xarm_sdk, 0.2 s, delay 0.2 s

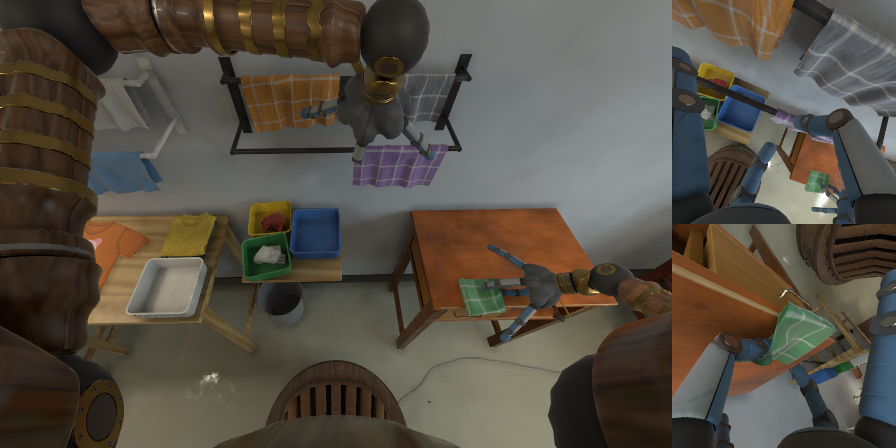R 430 -516 27, 20 63 -75, -1 77 64, 44, tips 0 -32 179, 146 0 157, 0 32 179, -146 0 158. L 612 -71 488, 50 1 -86, 82 -33 47, 44, tips 0 32 179, 144 0 159, 0 -32 179, -146 0 157. Base. Head 0 54. Camera 108 -4 859, 58 0 -82, 0 -100 0
right.set_servo_cartesian([430.5, -515.9, 26.9, 139.3, 9.2, 173.0])
right.set_gripper_position(190)
right.move_thumb(0.0, -31.6, 178.6)
right.move_index(146.2, 0.0, 157.4)
right.move_middle(0.3, 31.7, 179.0)
right.move_ring(-145.7, 0.0, 157.6)
left.set_servo_cartesian([612.0, -71.3, 487.6, 151.3, -9.8, 73.4])
left.set_gripper_position(191)
left.move_thumb(0.0, 31.6, 178.9)
left.move_index(144.0, 0.0, 159.4)
left.move_middle(-0.2, -31.9, 179.2)
left.move_ring(-146.1, 0.0, 157.5)
base.move(0.0, 0.0, 0.0)
head.move(-0.1, 54.5)

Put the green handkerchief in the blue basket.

right.set_servo_cartesian([430.5, -530.9, 31.7, 139.3, 9.2, 173.0])
right.set_gripper_position(189)
right.move_thumb(0.0, -31.4, 178.9)
right.move_index(147.2, 0.0, 156.6)
right.move_middle(0.3, 31.8, 178.6)
right.move_ring(-146.1, 0.0, 157.3)
left.set_servo_cartesian([612.0, -71.4, 487.6, 151.3, -9.7, 73.4])
left.move_thumb(0.0, 31.8, 179.3)
left.move_index(146.5, 0.0, 157.0)
left.move_middle(-0.2, -32.0, 179.2)
left.move_ring(-146.4, 0.0, 157.6)
